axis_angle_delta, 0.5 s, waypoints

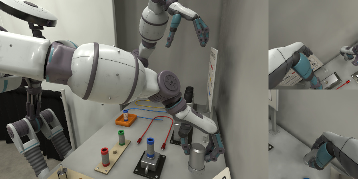R 918 -32 989, 0 0 -100, 99 16 0, 38, tips 21 28 153, 30 85 155, 5 86 155. L 819 204 1333, 0 0 -100, -100 0 0, 119, tips 22 14 152, 30 -130 154, 6 -130 154. Base. Camera 940 -489 1334, -46 84 -29, 88 47 -4

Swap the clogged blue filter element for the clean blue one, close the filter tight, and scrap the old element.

right position: -6.2 0.3 8.6; rotation: 0.01 0.01 1.00 14.4; gripper: 2.3; thumb: 0.2 2.7 -0.7; index: -0.1 -1.7 -0.5; middle: 0.1 -1.0 -0.3
left position: -0.1 0.0 0.0; middle: 0.0 0.0 0.0
base: 0.0 0.0 0.0
